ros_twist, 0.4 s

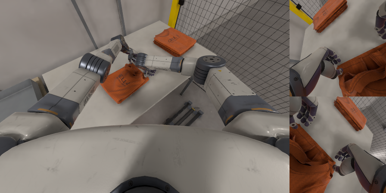R 608 -19 864, -10 7 -99, 81 -57 -12, 22, tips 15 28 124, 21 65 125, 4 66 125, -13 66 122, -27 68 110. L 746 103 865, -9 8 -99, -72 69 12, 22, tips 15 -28 124, 21 -66 125, 4 -66 125, -13 -66 122, -28 -68 109. Base. Head 0 63. Camera 114 1 1462, 45 0 -89, 0 -100 0

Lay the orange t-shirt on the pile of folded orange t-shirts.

right_twist: {linear: {x: 0.000, y: 0.000, z: 0.000}, angular: {x: 0.00, y: 0.00, z: 0.00}}
right_gripper: {position: 0.022}
right_thumb: {thumb_x: 0.000, thumb_y: 0.000, thumb_z: 0.000}
right_index: {index_x: 0.000, index_y: 0.000, index_z: 0.000}
right_middle: {middle_x: 0.000, middle_y: 0.000, middle_z: 0.000}
right_ring: {ring_x: 0.000, ring_y: 0.000, ring_z: 0.000}
right_little: {little_x: 0.000, little_y: 0.000, little_z: 0.000}
left_twist: {linear: {x: 0.000, y: 0.000, z: 0.000}, angular: {x: 0.00, y: 0.00, z: 0.00}}
left_gripper: {position: 0.023}
left_thumb: {thumb_x: 0.000, thumb_y: 0.000, thumb_z: 0.000}
left_index: {index_x: 0.000, index_y: 0.000, index_z: 0.000}
left_middle: {middle_x: 0.000, middle_y: 0.000, middle_z: 0.000}
left_ring: {ring_x: 0.000, ring_y: 0.000, ring_z: 0.000}
left_little: {little_x: 0.000, little_y: 0.000, little_z: 0.000}
cmd_vel: {linear: {x: 0.007, y: -0.010}, angular: {z: 0.000}}
head: {pan: 0.00, tilt: 0.00}
